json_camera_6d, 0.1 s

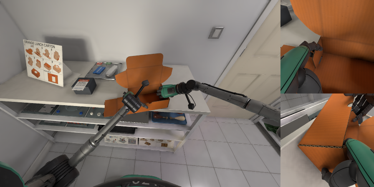R 160 15 688, -1 14 99, -99 12 -3, 5, tips 16 41 120, 20 61 123, 4 63 123, -13 66 121, -28 68 110. L -15 43 624, 42 34 84, 70 47 -54, 96, tips 15 33 111, 21 -124 113, 4 -129 111, -12 -124 110, -29 -120 90. Base. Head 3 43. Camera 1426, 0 -71 -70
{"right": {"position": [0.160, 0.015, 0.688], "rotation": [0.118, 0.983, -0.142, -0.993, 0.115, -0.031], "gripper": 0.005, "thumb": [0.016, 0.041, 0.120], "index": [0.020, 0.061, 0.123], "middle": [0.004, 0.063, 0.123], "ring": [-0.013, 0.066, 0.121], "little": [-0.028, 0.068, 0.110]}, "left": {"position": [-0.015, 0.043, 0.624], "rotation": [0.580, -0.814, 0.039, 0.696, 0.469, -0.544], "gripper": 0.096, "thumb": [0.015, 0.033, 0.111], "index": [0.021, -0.124, 0.113], "middle": [0.004, -0.129, 0.111], "ring": [-0.012, -0.124, 0.110], "little": [-0.029, -0.120, 0.090]}, "base": [0.000, 0.000, 0.000], "head": [0.058, 0.752]}

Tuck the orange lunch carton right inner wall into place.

{"right": {"position": [0.156, 0.013, 0.694], "rotation": [0.122, 0.976, -0.179, -0.992, 0.123, -0.003], "gripper": 0.000, "thumb": [0.017, 0.047, 0.119], "index": [0.020, 0.057, 0.123], "middle": [0.004, 0.061, 0.124], "ring": [-0.013, 0.062, 0.121], "little": [-0.028, 0.064, 0.110]}, "left": {"position": [-0.014, 0.047, 0.627], "rotation": [0.564, -0.824, 0.045, 0.693, 0.444, -0.568], "gripper": 0.096, "thumb": [0.015, 0.031, 0.112], "index": [0.007, -0.143, 0.093], "middle": [0.011, -0.092, 0.120], "ring": [-0.012, -0.124, 0.111], "little": [-0.029, -0.120, 0.090]}, "base": [0.000, 0.000, 0.000], "head": [0.057, 0.752]}
